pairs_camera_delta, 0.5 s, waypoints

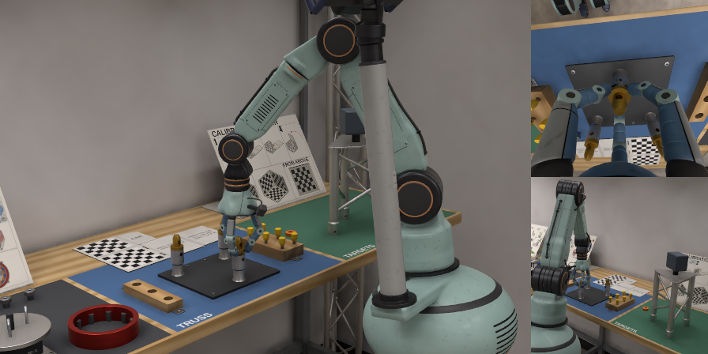R -65 172 1767, 1 97 24, -98 6 -18, 27, tips 0 -21 146, 18 11 146, -19 11 146. Base. Camera 698, -1 -97 -25

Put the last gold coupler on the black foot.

position x=+0 y=+8 z=+2 rotation rx=+0.0 ry=+0.0 rz=+0.1 grip=+5 thumb thumb_x=+0 thumb_y=-3 thumb_z=+0 index index_x=+3 index_y=+2 index_z=+0 middle middle_x=-3 middle_y=+2 middle_z=+0
